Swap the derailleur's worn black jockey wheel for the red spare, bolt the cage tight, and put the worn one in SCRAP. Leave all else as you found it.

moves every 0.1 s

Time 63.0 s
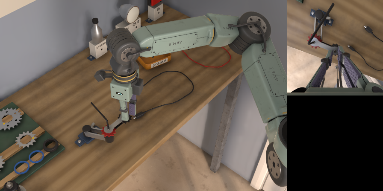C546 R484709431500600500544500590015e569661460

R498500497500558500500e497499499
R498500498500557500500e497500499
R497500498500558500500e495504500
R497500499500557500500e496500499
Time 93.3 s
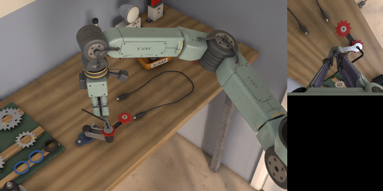C546 R465710435500600500510500401007e549674457

hold
hold
R503499501
R507499501
R513498501
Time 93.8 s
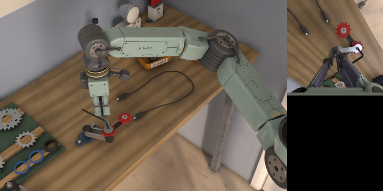C546 R466709435500600500510500401007e550674458

R517498501e518492506
R519498500e522486505
R518498497e518489504
R514498496
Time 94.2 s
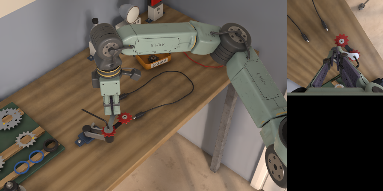C546 R474708435500600500510500400007e558670460

R510499496
R508500497
R507500497
R506500496
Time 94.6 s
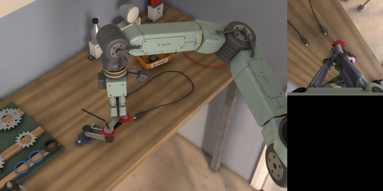C546 R478708434500600500510500401007e561670461

R505500496
R505500496
R505499497
R504499497
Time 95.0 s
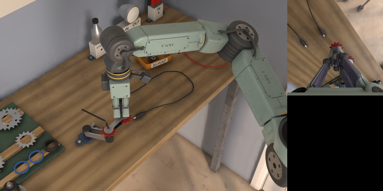C546 R480708432500600500510500400007e563670462

R503500497
hold
hold
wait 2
R500501500
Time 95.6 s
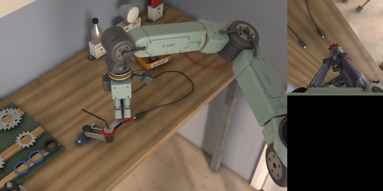C546 R481708431500600500510500401007e563670462

R500502500
R500502500
R500501500
hold
hold
